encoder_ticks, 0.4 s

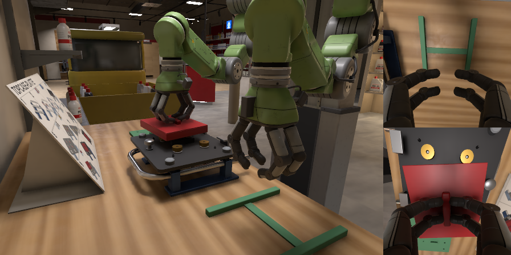R joints -24 -8 51 75 104 165 120, 451 -39 121, 0 -1 -100, 99 13 0, 9, tips 18 -13 129, 18 11 130, -18 12 130, -18 -13 130. L joints 18 -19 58 78 70 -159 -37, 433 311 113, 0 0 -100, -1 100 0, 24, tips 18 20 131, 18 -20 131, -18 -20 131, -18 20 130. Torso joints 801. Base. Camera 717 594 302, -44 -85 -28, -89 46 0
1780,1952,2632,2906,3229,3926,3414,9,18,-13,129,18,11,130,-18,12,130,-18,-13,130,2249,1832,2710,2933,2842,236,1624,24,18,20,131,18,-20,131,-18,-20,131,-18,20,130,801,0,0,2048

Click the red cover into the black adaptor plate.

1701,2019,2535,2938,3236,3923,3582,0,18,-1,121,18,-11,114,-18,-11,113,-18,10,113,2249,1831,2710,2933,2842,236,1624,24,18,21,130,18,-20,131,-18,-21,130,-18,21,130,801,0,0,2048
